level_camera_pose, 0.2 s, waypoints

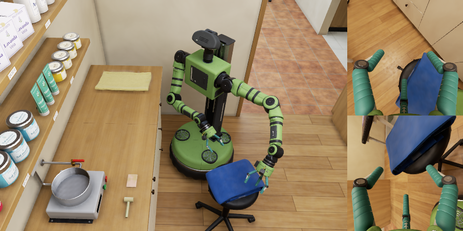R 312 1473 1181, 55 53 -65, -83 42 -36, 98. L 446 1364 818, -46 72 -51, -89 -37 27, 98. Camera 2153, 0 71 71, 100 -1 0
R578868545555553435417542464098 L612841454454572449411463527098

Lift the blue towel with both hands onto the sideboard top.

R578875545 L612848454
